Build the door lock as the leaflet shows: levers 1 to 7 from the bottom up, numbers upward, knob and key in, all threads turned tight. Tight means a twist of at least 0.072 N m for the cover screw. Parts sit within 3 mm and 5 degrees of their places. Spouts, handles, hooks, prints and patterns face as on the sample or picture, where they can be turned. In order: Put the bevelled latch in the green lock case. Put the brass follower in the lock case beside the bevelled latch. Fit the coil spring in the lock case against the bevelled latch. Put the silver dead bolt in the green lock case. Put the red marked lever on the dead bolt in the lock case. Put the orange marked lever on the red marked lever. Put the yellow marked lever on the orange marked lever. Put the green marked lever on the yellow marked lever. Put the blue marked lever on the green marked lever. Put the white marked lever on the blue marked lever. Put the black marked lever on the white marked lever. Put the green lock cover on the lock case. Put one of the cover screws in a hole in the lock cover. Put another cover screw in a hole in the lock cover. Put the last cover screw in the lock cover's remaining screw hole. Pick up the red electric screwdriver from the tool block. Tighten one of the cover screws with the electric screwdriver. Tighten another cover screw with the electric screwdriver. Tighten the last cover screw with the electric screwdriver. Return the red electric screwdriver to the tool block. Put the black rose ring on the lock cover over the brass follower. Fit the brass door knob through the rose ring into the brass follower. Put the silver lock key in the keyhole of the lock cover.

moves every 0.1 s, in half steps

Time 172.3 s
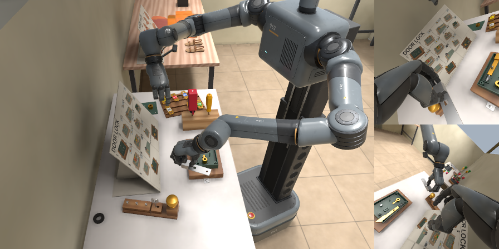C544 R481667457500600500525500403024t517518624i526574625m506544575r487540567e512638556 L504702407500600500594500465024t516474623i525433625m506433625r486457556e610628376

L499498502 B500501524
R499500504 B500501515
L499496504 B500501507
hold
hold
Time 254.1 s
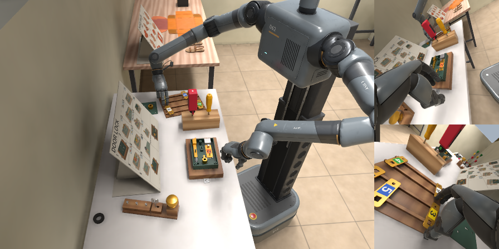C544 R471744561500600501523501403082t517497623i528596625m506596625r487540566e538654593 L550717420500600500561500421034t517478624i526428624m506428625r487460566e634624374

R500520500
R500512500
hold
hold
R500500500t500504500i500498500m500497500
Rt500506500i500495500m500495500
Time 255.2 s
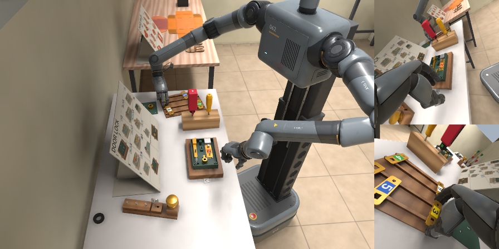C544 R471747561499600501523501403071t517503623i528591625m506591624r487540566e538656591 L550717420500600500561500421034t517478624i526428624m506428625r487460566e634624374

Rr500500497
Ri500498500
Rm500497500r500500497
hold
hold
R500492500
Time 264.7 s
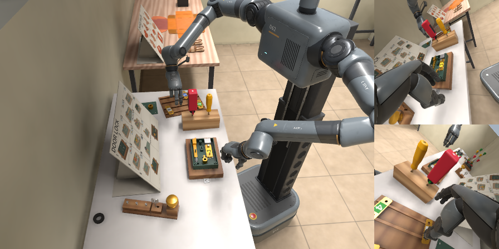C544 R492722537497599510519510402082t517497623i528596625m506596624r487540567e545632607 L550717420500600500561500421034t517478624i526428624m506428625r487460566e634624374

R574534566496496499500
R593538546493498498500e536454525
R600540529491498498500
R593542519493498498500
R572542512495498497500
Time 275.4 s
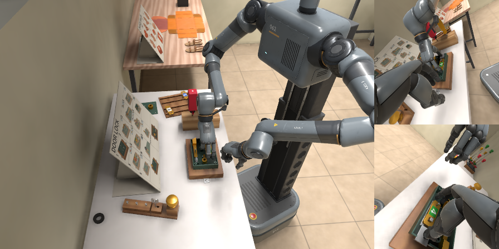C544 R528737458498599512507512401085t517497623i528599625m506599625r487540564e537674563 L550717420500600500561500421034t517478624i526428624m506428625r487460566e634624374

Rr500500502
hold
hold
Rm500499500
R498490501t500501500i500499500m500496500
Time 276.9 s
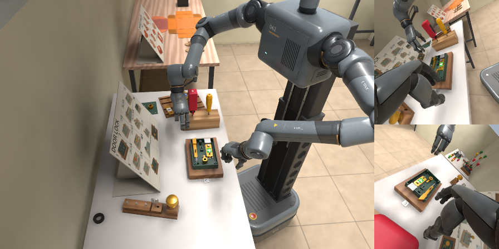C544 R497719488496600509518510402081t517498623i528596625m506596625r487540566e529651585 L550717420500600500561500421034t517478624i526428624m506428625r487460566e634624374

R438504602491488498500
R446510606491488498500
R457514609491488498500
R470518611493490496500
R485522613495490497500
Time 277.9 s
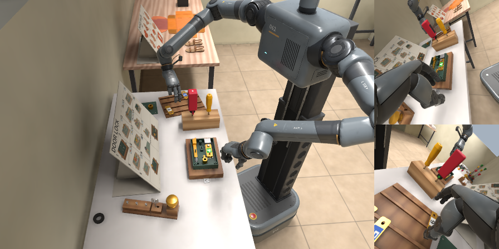C544 R489728548499600498535499406081t517498623i528596625m506596625r487540566e544636606 L550717420500600500561500421034t517478624i526428624m506428625r487460566e634624374

R550528600504496501500
R548530592
R539534576504498499500
R528538554
R512538526502498499500
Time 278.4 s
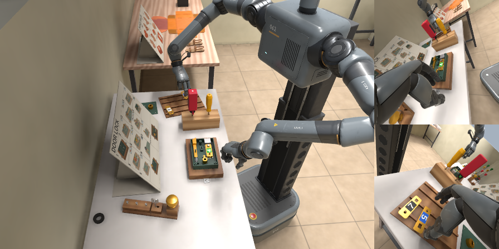C544 R501737570499600501538501407081t517498623i528596625m506596625r487540566e551631611 L550717420500600500561500421034t517478624i526428624m506428625r487460566e634624374

R502530506
R499514498
hold
hold
hold
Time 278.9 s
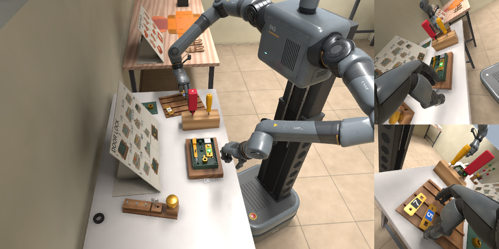C544 R501741571499600501538501408081t517498623i528596625m506596625r487540566e551635610 L550717420500600500561500421034t517478624i526428624m506428625r487460566e634624374

R502504501
R503510503
R503516503
R500520500
R500522500
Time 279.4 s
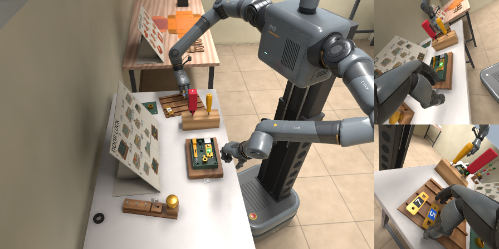C544 R501744572499600501538501408081t517498623i528596625m506596625r487540566e552638610 L550717420500600500561500421034t517478624i526428624m506428625r487460566e634624374

R500520500
R502512499
R500504500
hold
hold
Rt500506500i499495500m500495500
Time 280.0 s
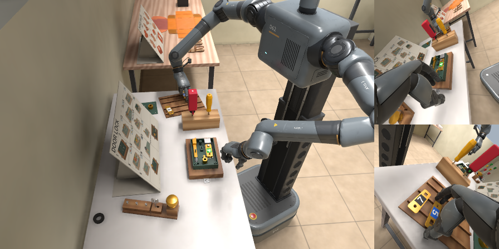C544 R501747572499600501538501408081t517498623i528596625m506596625r487540566e552640609 L550717420500600500561500421034t517478624i526428624m506428625r487460566e634624374

hold
Rt500506500i499495500m500495500
Rt499505500i499495500m500495500
Rt499500500i500499500m500495500
Rt500502500i500499500m500499500
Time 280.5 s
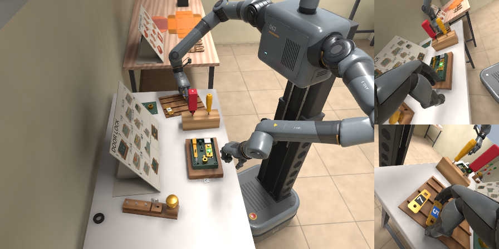C544 R501747572499600501538501408071t517503623i528590624m506591625r487540566e552640609 L550717420500600500561500421034t517478624i526428624m506428625r487460566e634624374

Rt501506501i500498501r500500499
Rr500500497
Ri500497500m500499500
Rt500505500m500498500r500500497
hold
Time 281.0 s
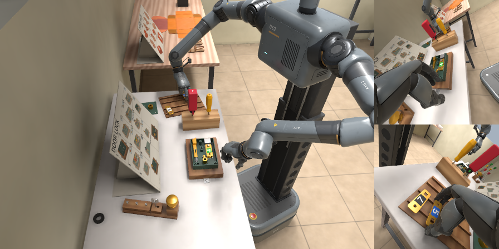C544 R501747572499600501538501408070t517504624i528591625m506592625r487540563e552640609 L550717420500600500561500421034t517478624i526428624m506428625r487460566e634624374

hold
Rr500501499
R500496500
R500488500
R500476500
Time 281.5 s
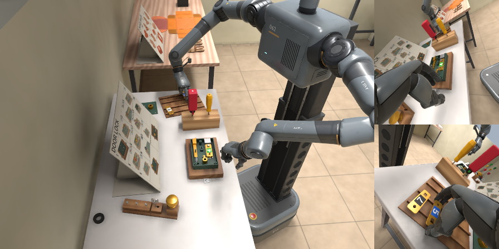C544 R501746572499600501538501408070t517504624i528591624m506591625r487541562e552639609 L550717420500600500561500421034t517478624i526428624m506428625r487460566e634624374

R499462498e494460508
R494452481500502500500e492458507
R480450452e485474498
R470454425501502498500
R460458407503504495500
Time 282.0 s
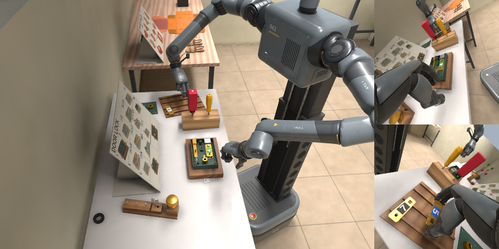C544 R497734562500600502537502407070t517504624i528591624m506591625r487541562e548632609 L550717420500600500561500421034t517478624i526428624m506428625r487460566e634623374

R458462398503506495500
R458464393503506497500
R467466389503506497500
R476468388502508499500
R487472385502510499500
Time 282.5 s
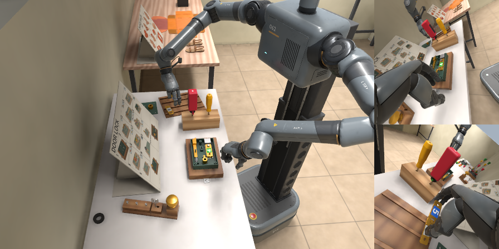C544 R487724532503600505531504405070t517504624i528591624m506591625r487541562e538639601 L550717420500600500561500421034t517478624i526428624m506428625r487460566e634623374

R500478385502510501500
R512484386503512503500t502505500
R525488386503516503500
R536492389503516503500
R548496392503514503500
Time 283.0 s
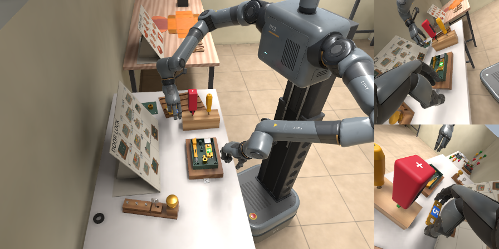C544 R491721501502600509519509402070t518504623i528591624m506591625r487541562e531647590 L550717420500600500561500421034t517478624i526428624m506428625r487460566e634623374

R558502398501510504500
R566506404501508504500
R574510405501508502500t499505500
R577512413501508502500
R582516418502506501500
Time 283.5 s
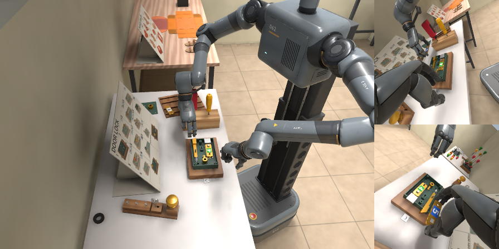C544 R510723474500599511510511401070t517504623i528591624m506591625r487541562e530660577 L550717420500600500561500421034t517478624i526428624m506428625r487460566e634623374

R583516419501504502500
R577520427501504502500
R562528440
R543534460500502500500
R516534485
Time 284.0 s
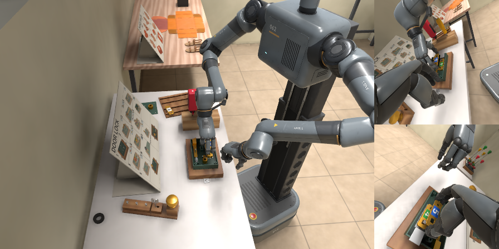C544 R528730456500599512507512401070t517504623i528591624m506591625r487541562e534671562 L550717420500600500561500421034t517478624i526428624m506428625r487460566e634623374

R502526499
R499512502
hold
hold
hold
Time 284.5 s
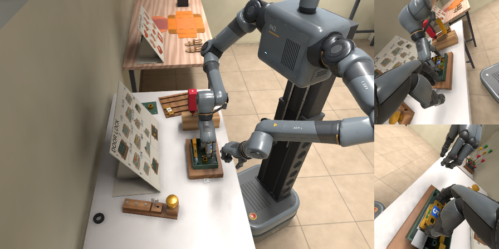C544 R528733456500599512506512401070t517504623i528591624m506591625r487541562e535672562 L550717420500600500561500421034t517478624i526428624m506428625r487460566e634623374

R501502504499500504500
R500506506500500506500
R500506508499500504500
R497502505499500504500
R499500502
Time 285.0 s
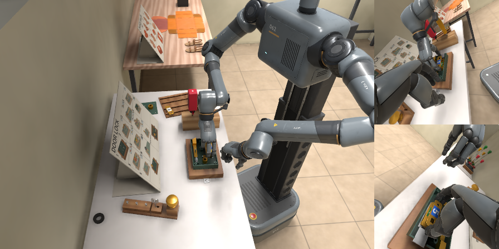C544 R528734458496599512506512401070t517504623i528591624m506591625r487541562e536673563 L550717420500600500561500421034t517478624i526428624m506428625r487460566e634623374

R500500500
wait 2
R500500500
hold
R502502499
hold
R500502500
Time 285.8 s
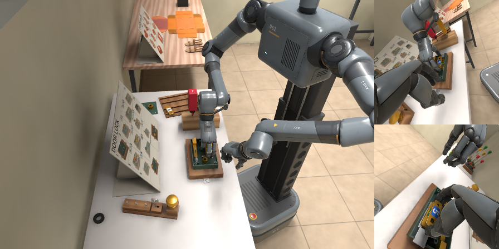C544 R528735457496599512506512401070t517504623i528591624m506591625r487541562e536673563 L550717420500600500561500421034t517478624i526428624m506428625r487460566e634623374

R500504500
hold
R501502502
R500502500
R500504500
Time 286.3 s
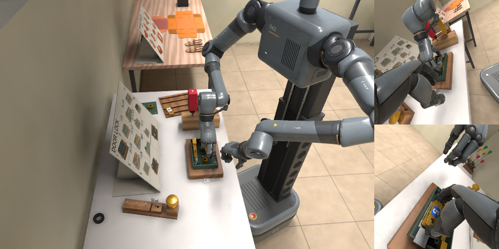C544 R528736457496599512506512401070t517504623i528591624m506591625r487541562e536673563 L550717420500600500561500421034t517478624i526428624m506428625r487460566e634623374

hold
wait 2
R500502500
R500504500
R501504502
R501504502
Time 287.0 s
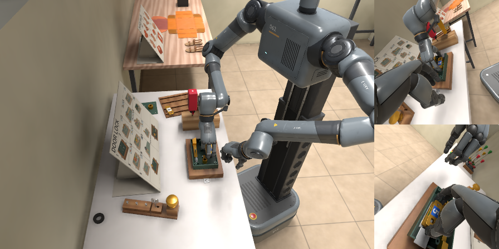C544 R528736457496599512506512401070t517504623i528591624m506591625r487541562e537673563 L550717420500600500561500421034t517478624i526428624m506428625r487460566e634623374

hold
Rt501505501
hold
R500502500501502498500
hold
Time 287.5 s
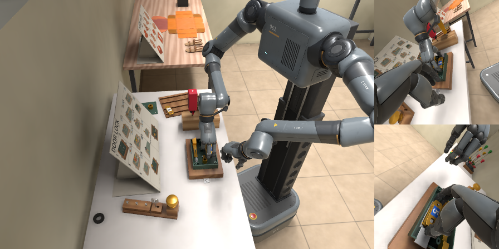C544 R528737458496599512506512401070t517504624i528591624m506591625r487541562e537674563 L550717420500600500561500421034t517478624i526428624m506428625r487460566e634623374

R498500501500500500500
Rt501504500i500498500
R499500502t500501500i500499500m500499500
Rt500499500i500501500m500501500
R499500502t500498500i500501500m500501500
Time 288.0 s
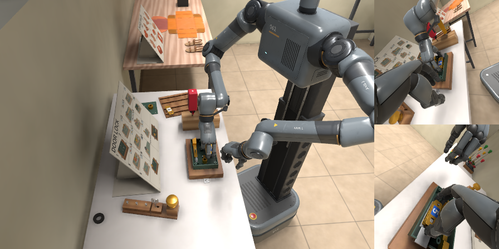C544 R528737458497599512506512401071t518503624i528592624m506592625r487541562e537673563 L550717420500600500561500421034t517478624i526428624m506428625r487460566e634623374

Rt500498500i500502500m500502500
Rt500497500i500502500m500503500
Rt500496500i500504500m500505500
Rm500505500
Rm500505500
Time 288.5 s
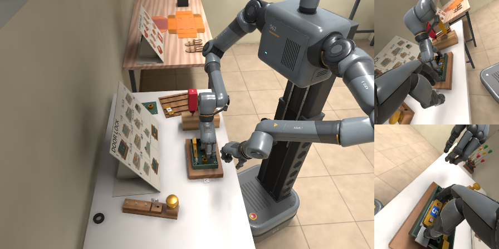C544 R528737458496599512506512401080t518499624i528596624m506595625r487541562e537673563 L550717420500600500561500421034t517478624i526428624m506428625r487460566e634623374

Rm500505500
hold
hold
hold
Rm500499500
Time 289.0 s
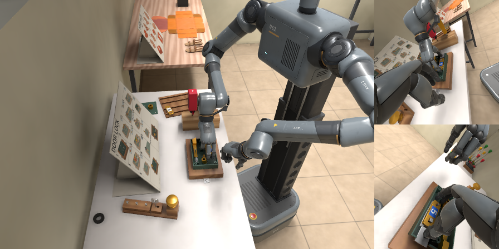C544 R528737458497599512506512401083t518498624i528597624m506599625r487541562e537673563 L550717420500600500561500421034t517478624i526428624m506428625r487460566e634623374

hold
R501490502m500498500 L500488500t500505500i500495500m500495499
R501464502 L500460500t500510500i501490500m500490499
R499434504500496500500 L501428502t500515500i501485500m500485500
R497412511498492499500m500499500r500500501 L502400501t500517500i502483500m500483500
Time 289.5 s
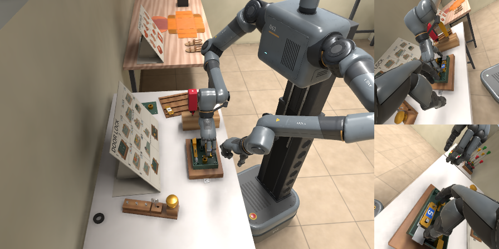C544 R528729458496599512507512401082t518498624i528597624m506598625r487541562e535671565 L550709420500600500561500421052t517487624i527419624m506419624r487460566e637619374

R495396518495490497500t499499500r500499503 L501382502t500515500i501485500m500485500
R495390520495488497500r500499504 L501378504t500510500i501491500
R494386521495486497500 L501380504
R494386521495486497500r500500502 L502392501502502499500
R494384521495488497500 L502410499
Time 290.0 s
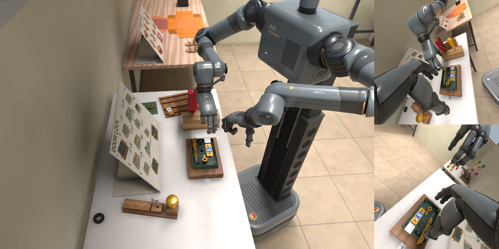C544 R526699463497600506518506402083t517497624i528597624m506597625r487540566e527659572 L550677420499600500561500421082t517503624i528404625m506404624r487460566e645604376

R494386521495488497500r500500501 L500434500
R493392519494488495500 L500460500
R494406516494488495500 L500484500
R494422514497490497500 L498496499
R496444509499494498500
